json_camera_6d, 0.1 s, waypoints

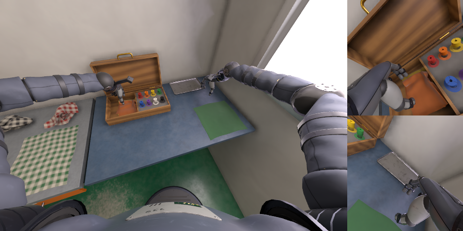R 216 -164 755, 0 62 78, -41 -72 56, 58, tips 15 11 124, 23 83 126, 6 83 125, -10 40 66, -22 40 59. L -310 -103 700, 0 62 78, 32 74 -59, 58, tips 15 -10 124, 23 -83 125, 6 -83 126, -10 -41 66, -21 -39 60. Base. Head 0 52. Camera 592, 0 -62 -78
{"right": {"position": [0.216, -0.164, 0.755], "rotation": [-0.912, 0.321, -0.257, -0.411, -0.716, 0.564], "gripper": 0.058, "thumb": [0.015, 0.011, 0.124], "index": [0.023, 0.083, 0.126], "middle": [0.006, 0.083, 0.125], "ring": [-0.010, 0.040, 0.066], "little": [-0.022, 0.040, 0.059]}, "left": {"position": [-0.310, -0.103, 0.700], "rotation": [0.948, -0.249, 0.197, 0.317, 0.743, -0.589], "gripper": 0.058, "thumb": [0.015, -0.010, 0.124], "index": [0.023, -0.083, 0.125], "middle": [0.006, -0.083, 0.126], "ring": [-0.010, -0.041, 0.066], "little": [-0.021, -0.039, 0.060]}, "base": [0.000, 0.000, 0.000], "head": [-0.001, 0.901]}

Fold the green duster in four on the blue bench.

{"right": {"position": [0.217, -0.164, 0.754], "rotation": [-0.910, 0.324, -0.257, -0.414, -0.712, 0.567], "gripper": 0.056, "thumb": [0.015, 0.011, 0.124], "index": [0.023, 0.083, 0.126], "middle": [0.006, 0.083, 0.125], "ring": [-0.010, 0.040, 0.066], "little": [-0.021, 0.040, 0.058]}, "left": {"position": [-0.305, -0.101, 0.699], "rotation": [0.951, -0.242, 0.191, 0.308, 0.745, -0.591], "gripper": 0.053, "thumb": [0.015, -0.014, 0.124], "index": [0.023, -0.079, 0.125], "middle": [0.006, -0.078, 0.126], "ring": [-0.010, -0.041, 0.065], "little": [-0.021, -0.039, 0.060]}, "base": [0.000, 0.000, -0.001], "head": [-0.007, 0.896]}
